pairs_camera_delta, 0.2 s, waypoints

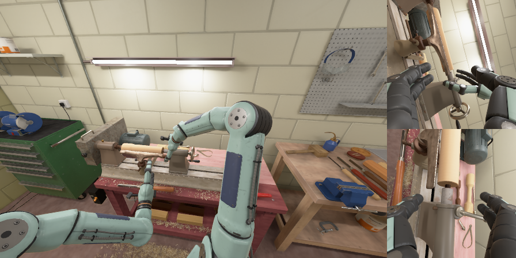R -167 135 874, -40 45 80, 12 -84 53, 130, tips 0 -77 177, 15 75 178, -15 75 178. L -249 233 730, -15 -60 78, 19 -80 -57, 90, tips 0 57 177, 15 -56 178, -15 -55 178. Camera 794, 0 -87 -49

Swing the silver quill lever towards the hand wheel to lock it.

R: position x=+14 y=+2 z=-3 grip=+1 thumb thumb_x=+0 thumb_y=+0 thumb_z=+0 index index_x=+0 index_y=+0 index_z=+0 middle middle_x=+0 middle_y=+0 middle_z=+0 | L: position x=+0 y=+0 z=+0 grip=+1 thumb thumb_x=+0 thumb_y=+0 thumb_z=+0 index index_x=+0 index_y=+0 index_z=+0 middle middle_x=+0 middle_y=+0 middle_z=+0
